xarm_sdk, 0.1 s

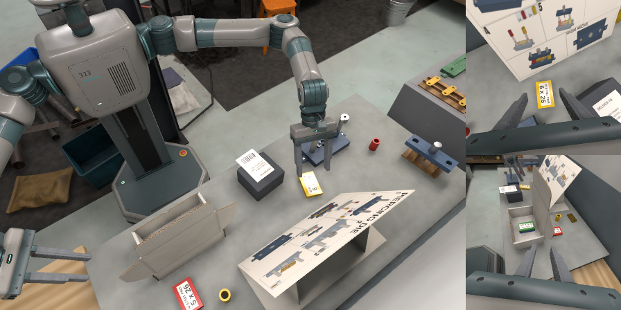R 691 -249 213, 25 62 -74, 93 -37 0, 36. L 719 438 90, 40 -13 -91, -30 -95 0, 83. Base. Camera 1036 -3 905, -51 25 -82, 51 86 -5
right.set_servo_cartesian([691.4, -248.5, 212.8, -179.8, -42.0, 67.9])
right.set_gripper_position(237)
left.set_servo_cartesian([719.2, 438.4, 89.6, 179.9, -24.9, -17.4])
left.set_gripper_position(548)
base.move(0.0, 0.0, 0.0)

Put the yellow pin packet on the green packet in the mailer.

left.set_servo_cartesian([723.9, 434.3, 66.5, 179.9, -24.9, -17.3])
base.move(0.0, -0.1, 0.0)
